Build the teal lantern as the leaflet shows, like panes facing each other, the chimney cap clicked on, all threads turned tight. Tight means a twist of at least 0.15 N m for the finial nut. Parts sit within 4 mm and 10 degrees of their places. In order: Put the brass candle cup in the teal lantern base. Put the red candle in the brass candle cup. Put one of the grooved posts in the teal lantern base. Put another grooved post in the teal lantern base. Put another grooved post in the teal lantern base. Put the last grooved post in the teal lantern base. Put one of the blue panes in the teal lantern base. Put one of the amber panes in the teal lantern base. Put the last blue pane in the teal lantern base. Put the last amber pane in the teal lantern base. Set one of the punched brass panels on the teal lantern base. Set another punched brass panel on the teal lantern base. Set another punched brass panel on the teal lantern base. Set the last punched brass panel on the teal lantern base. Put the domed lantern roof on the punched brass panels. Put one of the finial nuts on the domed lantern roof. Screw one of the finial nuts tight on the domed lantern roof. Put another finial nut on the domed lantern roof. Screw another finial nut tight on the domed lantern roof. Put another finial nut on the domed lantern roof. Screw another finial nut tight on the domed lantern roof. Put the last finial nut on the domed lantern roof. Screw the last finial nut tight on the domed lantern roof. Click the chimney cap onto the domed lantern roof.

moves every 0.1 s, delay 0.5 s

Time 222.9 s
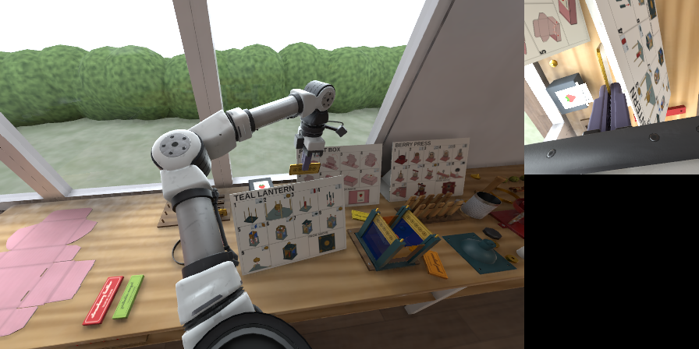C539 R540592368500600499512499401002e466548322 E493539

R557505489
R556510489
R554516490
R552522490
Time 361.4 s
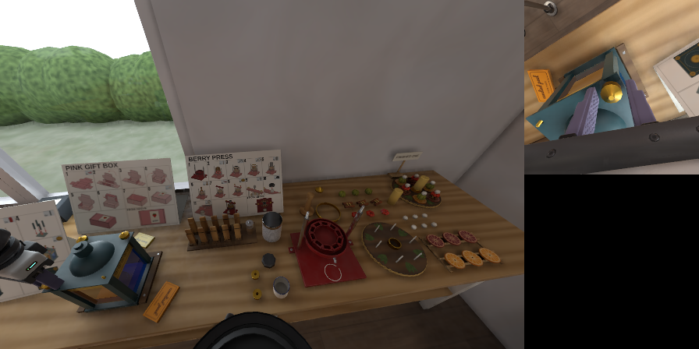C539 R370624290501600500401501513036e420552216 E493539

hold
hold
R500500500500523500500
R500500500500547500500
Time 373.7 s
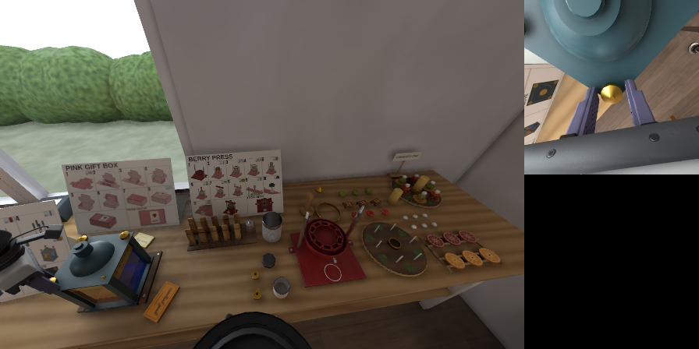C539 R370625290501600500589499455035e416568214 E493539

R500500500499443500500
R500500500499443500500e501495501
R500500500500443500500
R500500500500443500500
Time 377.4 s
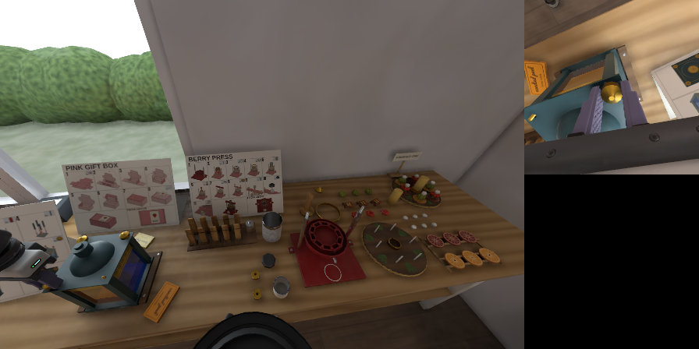C539 R370625290501600500401501511024e419554216 E493539

R500500500500557500500
R500500500500557500500e498513498
R500500500500557500500
R500500500500557500500
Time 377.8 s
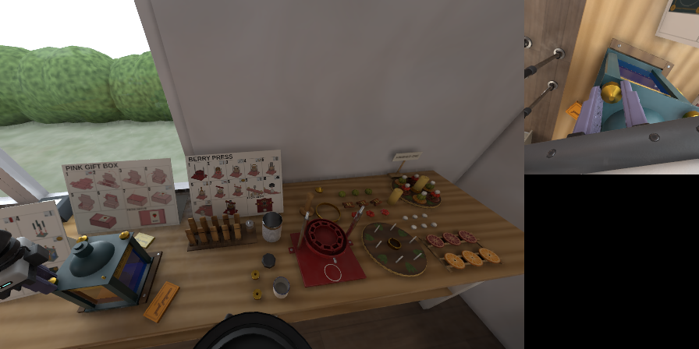C539 R370625290501600500441501581024e418558214 E493539

R500500500500557500500
R500500500500557500500
R500500500500557500500
R500500500500557500500
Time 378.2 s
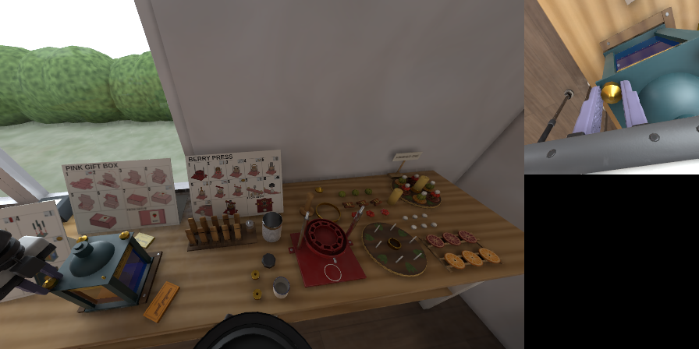C539 R370624290501600500529500596024e417564214 E493539

R500500500500557500500
R500500500500557500500
R500500500500557500500
R500500500500557500500
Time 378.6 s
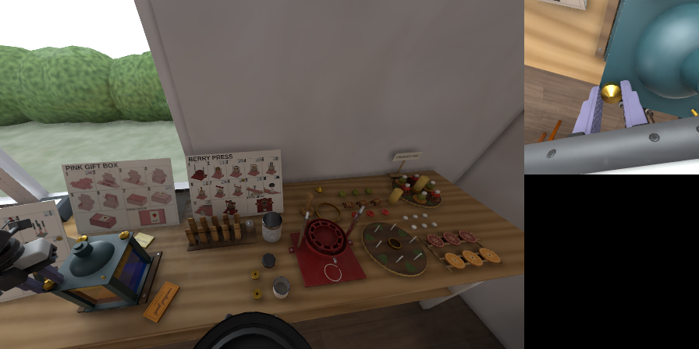C539 R370624290501600500590499544024e417566214 E493539

R500500500500557500500
R500500500500558500500
R500500500500558500500
R500500500500557500500
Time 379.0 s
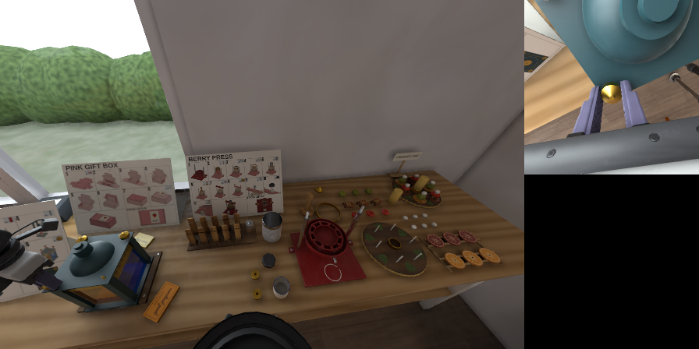C539 R370624290501600500594499465024e416569214 E493539

R500501500500557500500
R500501500500557499500
R500501500500557499500
R500501500500553500511
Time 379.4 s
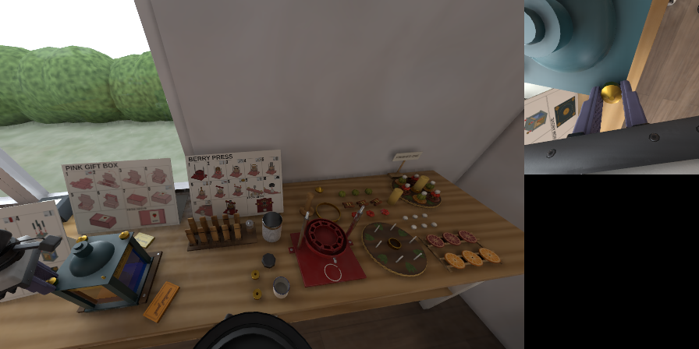C539 R370624290501600500547499412024e416570213 E493539

R500500500501534500500
R500500500500514500500
hold
R500500500500500500500
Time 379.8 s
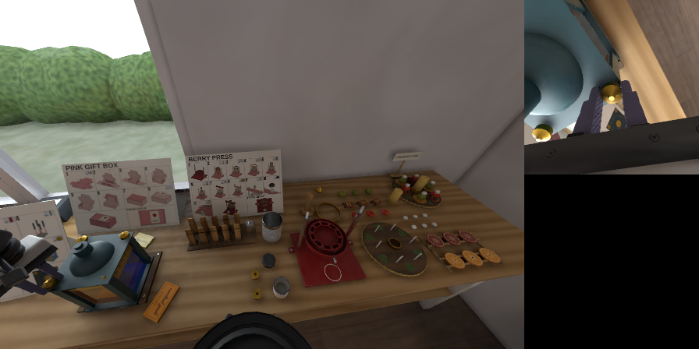C539 R370624290501600499457500410024e416572214 E493539

hold
R500500500500496500500
R500500500500477500500
R500500500500457500500
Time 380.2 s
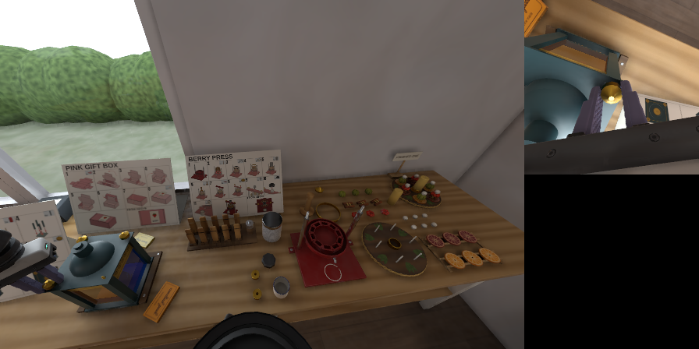C539 R370624290501600499425500434029e416572214 E493539

R500500500500446500500e501500498
R500500500500444500500
R500500500500443500500
R500500500500443500500
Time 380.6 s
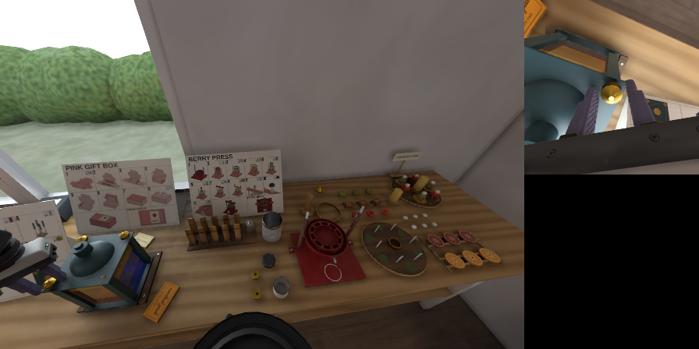C539 R370624290501600500426501433035e416572214 E493539

R500500500500443500500
R500500500500444500500
R500500500500444500500
R500500500500444500500
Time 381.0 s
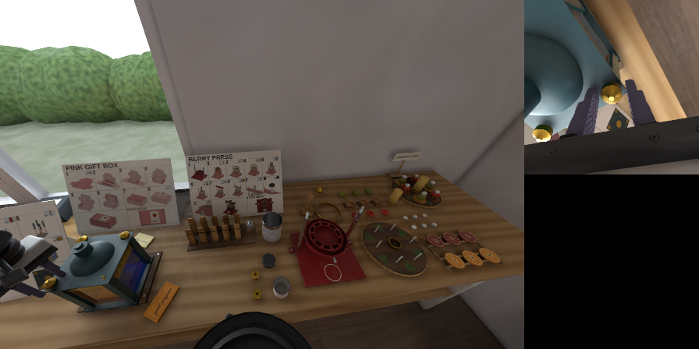C539 R370625290501600500497500400035e416571213 E493539

R500500500500443500500
R500500500500443500500
R500500500500444500500
R500500500500444500500
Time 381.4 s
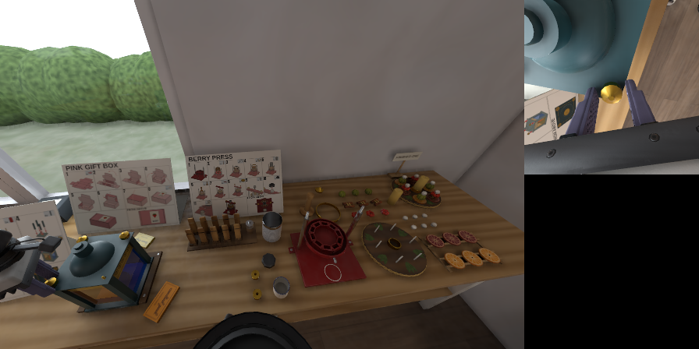C539 R370625290501600500563499422035e416570213 E493539

R500500500500443500500
R500500500500443500500
R500500500500444500500
R500499500500448500500e501496500
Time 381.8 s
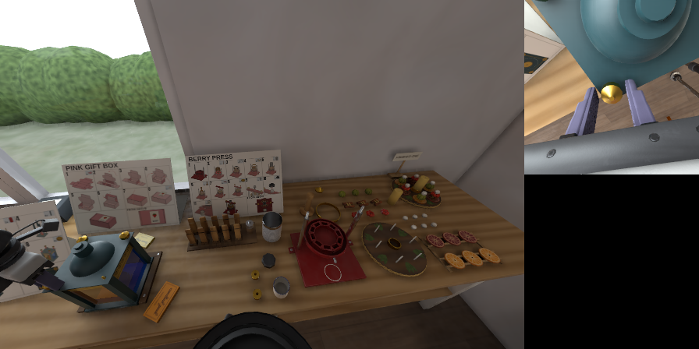C539 R370625290501600500600499503035e417567214 E493539

R500500500500466500500
R500500500
R500500500500498500500
R501500500500500500482
